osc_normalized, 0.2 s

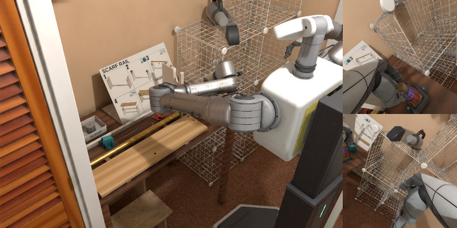R 355 -512 240, 0 0 -100, 100 0 0, 104, tips 9 -10 133, 25 112 135, 7 113 135, -11 113 131. L 533 -95 120, 1 0 -100, -97 24 0, 20, tips 16 -33 133, 25 -70 135, 7 -69 135, -11 -66 132. Base. Camera -406 933 1107, 61 -49 -63, -63 -77 -1

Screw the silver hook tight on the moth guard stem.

[0.000, 0.000, 0.000, 0.000, 0.000, 0.000, -1.00, 0.000, 0.000, 0.000, 0.000, 0.000, 0.000, 0.000, 0.000, 0.000, 0.000, 0.000, 0.000, -0.002, 0.004, -0.001, -0.002, 0.014, -0.618, 0.89, 0.001, -0.007, 0.004, -0.001, 0.007, 0.003, 0.000, 0.008, 0.004, 0.000, 0.011, 0.000, 0.000, 0.000, 0.000]
